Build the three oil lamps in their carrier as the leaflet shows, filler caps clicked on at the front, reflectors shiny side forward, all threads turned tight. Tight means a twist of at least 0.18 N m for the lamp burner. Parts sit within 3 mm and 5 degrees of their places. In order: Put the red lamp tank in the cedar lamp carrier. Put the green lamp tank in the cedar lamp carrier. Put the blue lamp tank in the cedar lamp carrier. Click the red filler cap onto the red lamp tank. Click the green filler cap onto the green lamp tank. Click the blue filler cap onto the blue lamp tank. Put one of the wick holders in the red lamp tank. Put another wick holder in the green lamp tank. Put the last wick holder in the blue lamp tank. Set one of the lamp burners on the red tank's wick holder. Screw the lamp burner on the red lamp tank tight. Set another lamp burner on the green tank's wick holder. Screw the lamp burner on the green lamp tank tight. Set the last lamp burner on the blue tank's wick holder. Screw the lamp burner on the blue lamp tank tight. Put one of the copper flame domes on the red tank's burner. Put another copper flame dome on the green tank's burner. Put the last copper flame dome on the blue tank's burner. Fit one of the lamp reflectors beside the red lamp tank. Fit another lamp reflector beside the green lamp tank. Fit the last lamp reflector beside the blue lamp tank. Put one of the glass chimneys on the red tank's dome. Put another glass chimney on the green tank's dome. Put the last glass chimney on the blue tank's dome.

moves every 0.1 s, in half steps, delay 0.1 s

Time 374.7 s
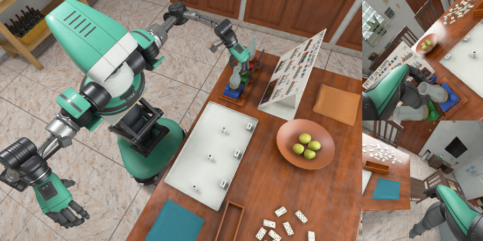C562 R404663274500600500552500415096t515488623i521606624m504606625r487607622l472604602e337679299 L549714434504600501422503563032t515481625i525433626m507434626r490457556l478459551e478690513

L484410501t500509500i500487500m500486500r500501502
L460418504t500514500i499483500m500483500r500501505l500501504e508500497
Re498498501 L430438509t500516500i499482500m500481500r500501504l501501504e490512506
L406464512i499487500r500501507l501501506e468524517
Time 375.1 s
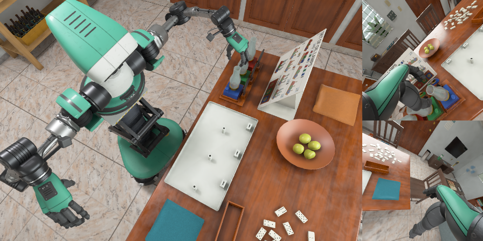C562 R404663274500600500552500415096t515488623i521606624m504606625r487607622l472604602e337679299 L543700434504600501422503563059t515492625i524418626m507418626r490458559l478460553e480689512

L395484514t500504500e454526524
L410500514r500501505l501500504e456528520
L433502509r500500502
L464502503r500500501
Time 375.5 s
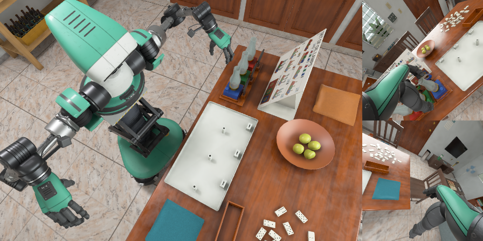C562 R404663274500600500552500415096t515488623i521606624m504606625r487607622l472604602e336679299 L524697437505600500422503563075t514499625i523408626m507409626r490460566l479461559e472694516

hold
hold
hold
hold
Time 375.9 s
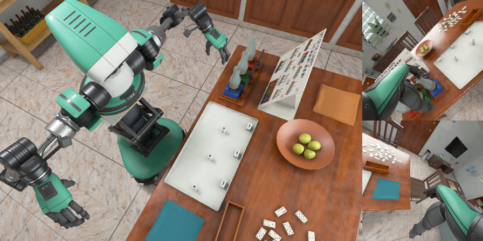C562 R404663274500600500552500415096t515488623i521606624m504606625r487607622l472604602e336679299 L521697438504600501422502563075t514498625i523408626m507409626r490460566l479461560e470695516

hold
hold
hold
hold
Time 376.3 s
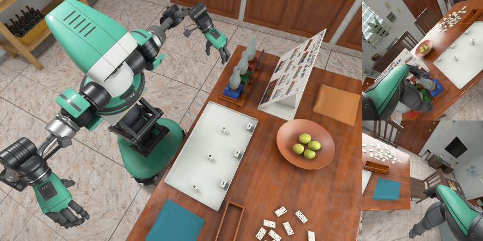C562 R404663274500600500552500415096t515488623i521606624m504606625r487607622l472604602e336679299 L521697438504600501422502563075t514498625i523408626m507409626r490460566l479461560e470695516

hold
hold
hold
hold
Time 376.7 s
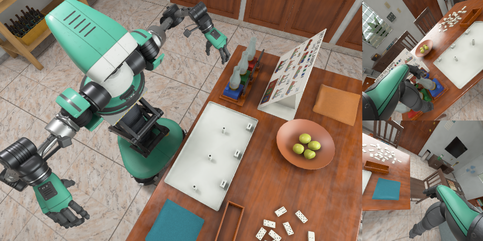C562 R404663274500600500552500415096t515488623i521606624m504606625r487607622l472604602e336679299 L521697438504600501422502563075t514498625i523408626m507409626r490460566l479461560e470695516

done
